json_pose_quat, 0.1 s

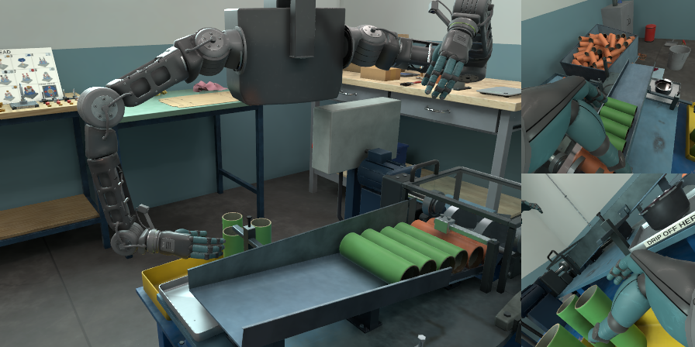R 191 -306 164, -23 95 -22, 96 26 11, 84, tips 15 -3 124, 21 96 125, 4 96 125, -12 97 121. L 410 185 579, -25 -32 -91, -84 54 4, 96, tips 15 12 123, 21 -106 124, 4 -106 125, -13 -107 122. Base. Camera 1273 -561 739, -88 33 -33, 35 94 -1
{"right": {"position": [0.191, -0.306, 0.164], "rotation": [0.469, -0.445, -0.640, -0.415], "gripper": 0.084, "thumb": [0.015, -0.003, 0.124], "index": [0.021, 0.096, 0.125], "middle": [0.004, 0.096, 0.125], "ring": [-0.012, 0.097, 0.121]}, "left": {"position": [0.410, 0.185, 0.579], "rotation": [0.190, 0.471, -0.858, 0.081], "gripper": 0.096, "thumb": [0.015, 0.012, 0.123], "index": [0.021, -0.106, 0.124], "middle": [0.004, -0.106, 0.125], "ring": [-0.013, -0.107, 0.122]}, "base": [0.000, 0.000, 0.000]}

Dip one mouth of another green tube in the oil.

{"right": {"position": [0.195, -0.302, 0.132], "rotation": [0.493, -0.467, -0.620, -0.393], "gripper": 0.085, "index": [0.021, 0.097, 0.125], "middle": [0.004, 0.097, 0.125]}, "left": {"position": [0.411, 0.185, 0.579]}}
